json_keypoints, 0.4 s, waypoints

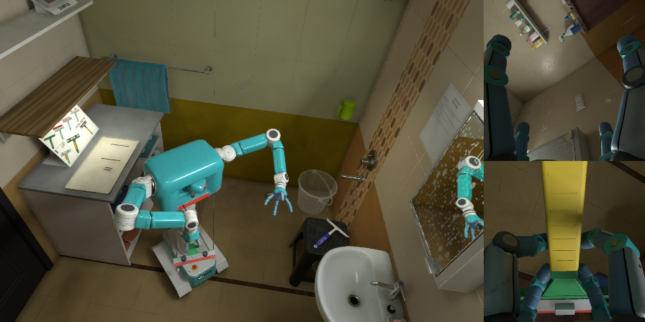R 391 -165 115, 0 0 -100, 90 43 0, 38, tips 0 -26 121, 25 0 122, 0 26 122, -26 0 122. L 517 312 223, 69 -72 -4, -14 -8 -99, 126, tips 0 73 123, 73 0 123, 0 -73 123, -73 0 123. Base. Camera 1190 -563 1541, -56 48 -68, 60 80 7
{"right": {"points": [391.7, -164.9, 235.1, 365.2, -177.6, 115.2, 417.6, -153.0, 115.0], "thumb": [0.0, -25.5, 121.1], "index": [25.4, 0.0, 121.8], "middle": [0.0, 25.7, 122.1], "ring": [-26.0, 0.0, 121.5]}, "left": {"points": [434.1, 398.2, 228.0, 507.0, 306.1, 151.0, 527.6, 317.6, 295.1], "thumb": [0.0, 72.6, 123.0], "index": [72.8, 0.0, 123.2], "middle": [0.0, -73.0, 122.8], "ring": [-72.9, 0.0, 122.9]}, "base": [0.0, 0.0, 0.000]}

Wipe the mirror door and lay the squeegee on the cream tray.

{"right": {"points": [392.9, -173.7, 234.7, 373.5, -181.9, 114.6, 412.8, -163.8, 114.8], "thumb": [0.0, 2.5, 105.1], "index": [-13.6, -2.0, 94.8], "middle": [-1.0, -15.3, 91.1], "ring": [13.9, -2.0, 90.5]}, "left": {"points": [438.2, 391.5, 231.7, 510.6, 299.2, 154.5, 530.5, 309.5, 298.8], "thumb": [0.0, 72.5, 123.0], "index": [73.1, 0.0, 122.8], "middle": [0.0, -72.9, 122.9], "ring": [-72.8, 0.0, 123.0]}, "base": [22.2, 1.5, 0.121]}
